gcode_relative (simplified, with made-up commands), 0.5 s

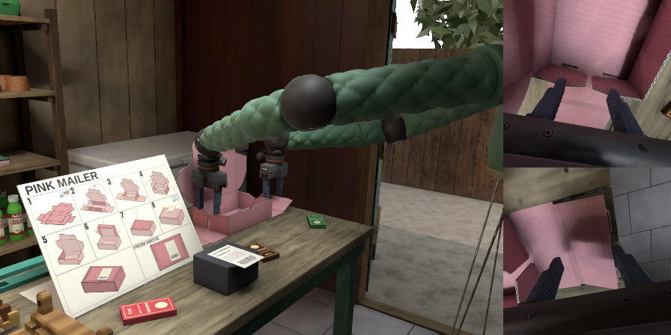R 850 83 43, 0 5 -100, -9 -99 -5, 69. L 884 413 77, 2 0 -100, -100 8 -2, 58. Base. Camera 24 1490 538, 53 -81 -23, -83 -55 2

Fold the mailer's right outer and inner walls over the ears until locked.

T1 G91 G1 X2.9 Y35.8 Z31.0 A0.0 B0.0 C0.0 S66.0
T2 G91 G1 X0.0 Y0.0 Z0.0 A0.0 B0.0 C0.0 S61.9
